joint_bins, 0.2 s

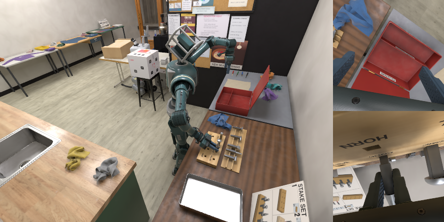R joints 31 90 -104 123 -49 -67 140, 310 -458 72, 85 -31 -42, 34 94 -1, 16. L joints 125 32 -95 99 121 -98 68, 402 107 428, 0 0 -100, 0 100 0, 110. Torso joints 504. Base. Camera 121 -1238 1005, -16 78 -61, 99 14 -7

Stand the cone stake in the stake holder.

127 125 128 125 127 127 129 0 128 128 128 128 128 128 128 255 128 128 128 128
